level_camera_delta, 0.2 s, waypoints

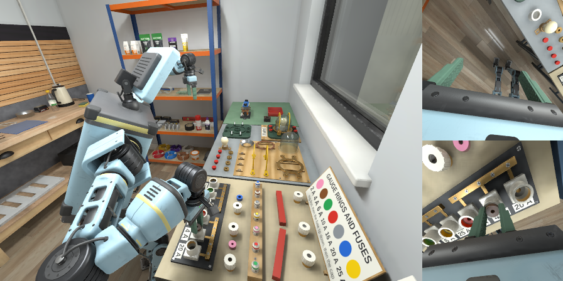R -78 549 429, 0 100 0, -50 -1 -86, 24. L -137 304 1190, 0 100 0, 37 0 -93, 110. Base. Camera 1461, -3 47 88, 100 6 0

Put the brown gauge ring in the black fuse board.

R500500500500500500476 L500500500 B500500500
